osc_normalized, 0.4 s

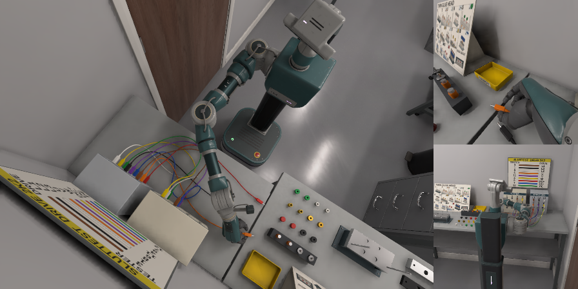R 672 191 36, -22 56 -80, 93 37 0, 10, tips 15 29 124, 15 65 125, 7 44 74, -10 40 66, -21 39 60. Base. Camera 704 -1 1003, -28 -11 -95, -55 84 6

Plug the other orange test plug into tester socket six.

[0.002, 0.057, -0.105, 0.000, 0.004, 0.033, 0.81, 0.000, 0.000, 0.000, 0.000, 0.000, 0.000, 0.000, 0.000, 0.000, 0.000, 0.000, 0.000, 0.000, 0.000, 0.000, 0.000, 0.000, 0.000]
